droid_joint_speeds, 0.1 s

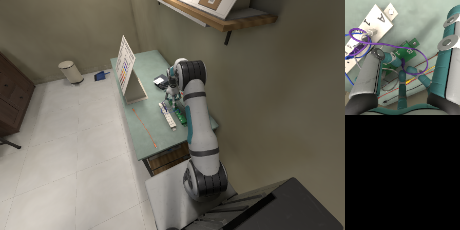R joints 15 48 78 -1 53 81, 679 -167 55, 0 -2 -100, -9 -100 2, 19, tips 0 -18 133, 112 -37 129, 10 14 132, -10 14 133, -109 -35 133. Torso joints 640. Base. Head -25 51. Camera 12 154 780, 57 -27 -78, -42 -91 0

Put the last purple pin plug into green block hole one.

[0.00, -0.02, -0.01, 0.00, 0.03, 0.00, 0.88, 0.000, 0.000, 0.000, 0.000, 0.000, 0.000, 0.000, 0.000, 0.000, 0.000, 0.000, 0.000, 0.000, 0.000, 0.000, 0.000, 0.000, 0.000, 0.00, 0.00, 0.00]
